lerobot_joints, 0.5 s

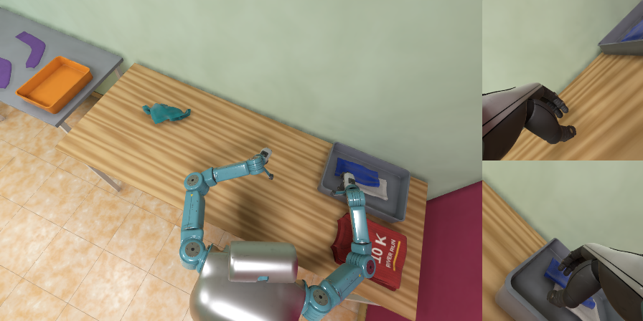R joints 74 43 -43 86 42 -70 30, 695 -314 144, 21 0 -98, 98 -2 21, 44, tips 15 18 124, 21 76 125, 4 76 125. L joints 88 27 -64 94 41 -81 51, 654 104 168, 17 -2 -99, -98 12 -17, 28, tips 15 -25 124, 21 -69 125, 4 -69 125. Torso joints 211. Base. Camera 56 113 1296, 44 8 -90, 34 -94 8
{"right_j1.pos": 73.7, "right_j2.pos": 43.2, "right_j3.pos": -43.2, "right_j4.pos": 86.1, "right_j5.pos": 41.8, "right_j6.pos": -69.6, "right_j7.pos": 30.0, "right_grip.pos": 45, "right_thumb_x.pos": 15.3, "right_thumb_y.pos": 17.5, "right_thumb_z.pos": 124.3, "right_index_x.pos": 21.4, "right_index_y.pos": 75.8, "right_index_z.pos": 125.0, "right_middle_x.pos": 3.7, "right_middle_y.pos": 76.2, "right_middle_z.pos": 124.9, "left_j1.pos": 88.2, "left_j2.pos": 26.9, "left_j3.pos": -63.7, "left_j4.pos": 93.7, "left_j5.pos": 40.7, "left_j6.pos": -80.9, "left_j7.pos": 51.2, "left_grip.pos": 30, "left_thumb_x.pos": 15.2, "left_thumb_y.pos": -25.3, "left_thumb_z.pos": 124.5, "left_index_x.pos": 21.4, "left_index_y.pos": -68.6, "left_index_z.pos": 125.3, "left_middle_x.pos": 4.0, "left_middle_y.pos": -68.9, "left_middle_z.pos": 125.1, "t1.pos": 211.2, "forward.pos": 0.0, "left.pos": 0.0, "turn_left.pos": 0.0}

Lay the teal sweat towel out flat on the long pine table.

{"right_j1.pos": 73.7, "right_j2.pos": 43.2, "right_j3.pos": -43.2, "right_j4.pos": 86.1, "right_j5.pos": 41.9, "right_j6.pos": -69.6, "right_j7.pos": 30.0, "right_grip.pos": 45, "right_thumb_x.pos": 15.4, "right_thumb_y.pos": 18.1, "right_thumb_z.pos": 124.2, "right_index_x.pos": 21.3, "right_index_y.pos": 75.1, "right_index_z.pos": 125.2, "right_middle_x.pos": 3.7, "right_middle_y.pos": 75.9, "right_middle_z.pos": 124.8, "left_j1.pos": 88.2, "left_j2.pos": 26.9, "left_j3.pos": -63.7, "left_j4.pos": 93.7, "left_j5.pos": 40.7, "left_j6.pos": -80.9, "left_j7.pos": 51.2, "left_grip.pos": 30, "left_thumb_x.pos": 15.0, "left_thumb_y.pos": -24.8, "left_thumb_z.pos": 124.5, "left_index_x.pos": 21.5, "left_index_y.pos": -69.0, "left_index_z.pos": 125.3, "left_middle_x.pos": 4.0, "left_middle_y.pos": -69.8, "left_middle_z.pos": 125.8, "t1.pos": 211.2, "forward.pos": -4.5, "left.pos": 139.4, "turn_left.pos": -3.0}
